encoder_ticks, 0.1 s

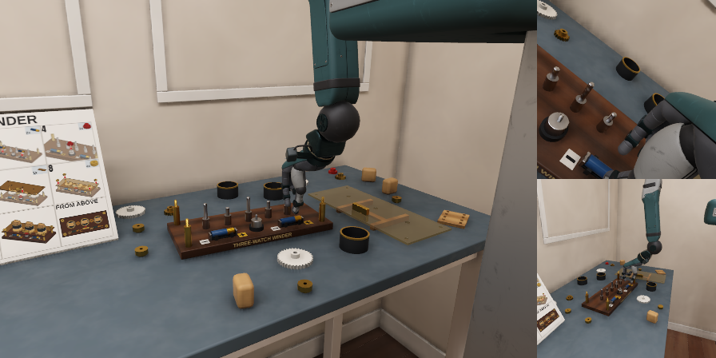R joints -16 77 113 -50 7, 475 136 70, 2 8 -100, 98 18 4, 12, tips 15 28 124, 15 66 126, 6 43 73. Torso joints 943. Base. Camera -297 356 385, 93 -20 -31, -21 -98 1
1870,2922,3339,1484,2124,12,15,28,124,15,66,126,6,43,73,943,0,0,2048

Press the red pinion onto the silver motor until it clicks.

1871,2879,3394,1472,2123,11,15,28,124,15,66,125,6,43,74,943,0,0,2048
